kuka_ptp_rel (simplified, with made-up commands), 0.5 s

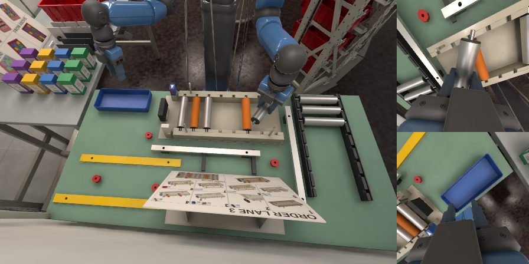R joints 20 -12 130 0 -106 0, 365 -320 186, 19 -7 -98, -34 -94 0, 40. L joints 14 -9 120 1 -110 -38, 362 282 144, 1 -1 -100, -41 -91 1, 35. Torso joints 830. Base. Camera 785 171 730, -40 -17 -90, -26 96 -6

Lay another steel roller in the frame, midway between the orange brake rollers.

L: PTP_REL {A1 -28.98, A2 0.70, A3 -6.77, A4 -1.59, A5 5.95, A6 57.88}
L: GRIP(25.0)
